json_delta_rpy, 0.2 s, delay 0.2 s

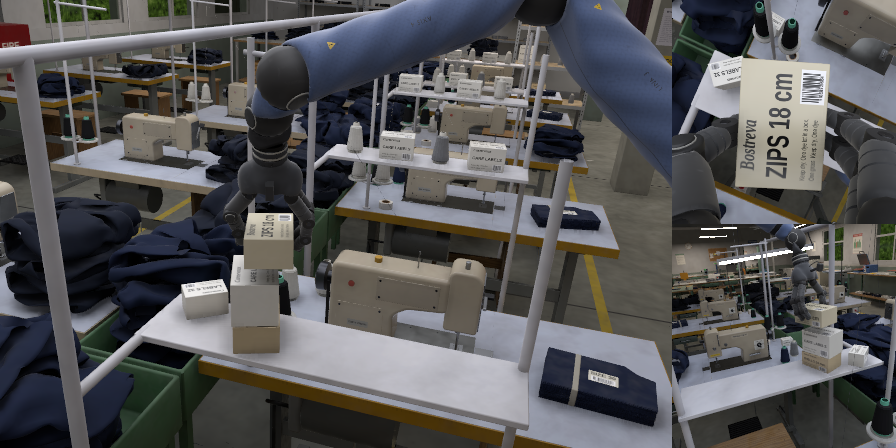R 611 -856 227, -13 -28 -95, -91 40 1, 83, tips 0 -55 177, 15 50 178, -15 50 178. Camera 996 72 670, -45 -81 -38, -88 47 5

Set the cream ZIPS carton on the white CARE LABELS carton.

{"arm": {"position": {"x": 4.4, "y": -2.7, "z": -8.4}, "rotation": {"roll": 0.0, "pitch": 0.1, "yaw": 0.4}, "grip": 0.45}}
